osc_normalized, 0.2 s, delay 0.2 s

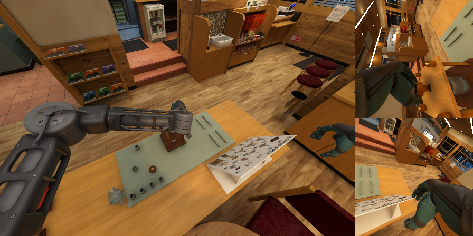R 536 -458 411, 0 0 -100, 99 -11 0, 62, tips 15 8 125, 23 85 126, 6 85 126, -10 41 66. L 641 141 330, 29 68 -68, -94 34 -6, 28, tips 14 -23 124, 24 -68 125, 6 -64 125, -10 -43 56. Head 13 52. Camera 234 16 814, 61 13 -78, 22 -98 0

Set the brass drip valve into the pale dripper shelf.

[0.000, 0.000, 0.000, 0.000, 0.000, 0.000, -0.29, 0.000, 0.000, 0.000, 0.000, 0.000, 0.000, 0.000, 0.000, 0.000, 0.000, 0.000, 0.000, -0.001, 0.001, -0.026, 0.000, 0.000, 0.000, 0.73, 0.000, 0.000, 0.000, 0.000, 0.000, 0.000, 0.000, 0.000, 0.000, 0.000, 0.000, 0.000, 0.000, 0.000]
